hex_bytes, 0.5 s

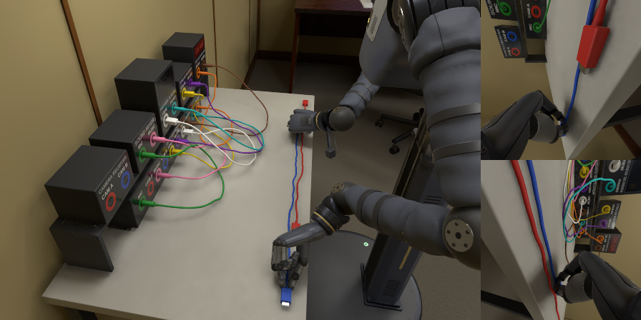R 195 660 1016, 3 66 75, -99 -6 9, 0, tips 14 39 125, 17 54 126, 7 44 71, -10 40 63, -21 39 57. L 97 660 423, -15 65 -74, 99 5 -16, 0, tips 14 -38 125, 16 -55 126, 6 -44 71, -10 -40 62, -21 -39 57. Base. Camera 673, 0 61 79, 100 0 0

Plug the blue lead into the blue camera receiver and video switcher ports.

76080F71B800800800FFF7F67BA81C7EC8478138008017CD8028057E07F88067E07657F7722800800800FFF7F684A81A7F47BC8178007FF7DA7FC7F07EB7FE7F27DD800800800
